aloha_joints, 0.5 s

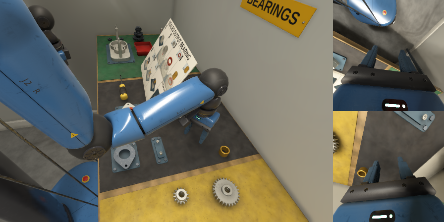R joints 13 6 101 0 -107 -25, 458 -301 63, -1 0 -100, -22 98 1, 51. L joints 0 -38 142 0 -105 0, 205 216 99, 0 0 -100, 0 100 0, 60. Torso joints 804. Base. Camera 119 -483 537, 50 49 -71, 76 -64 9
[0.001, -0.656, 2.482, 0.000, -1.826, -0.001, 0.64, 0.222, 0.104, 1.758, 0.002, -1.868, -0.444, 0.54, 0.804, 0.000, 0.000, 0.000]

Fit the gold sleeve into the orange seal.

[0.004, -0.657, 2.482, 0.000, -1.825, -0.004, 0.64, 0.368, 0.327, 1.428, 0.000, -1.759, -0.545, 0.54, 0.804, 0.000, 0.000, 0.000]
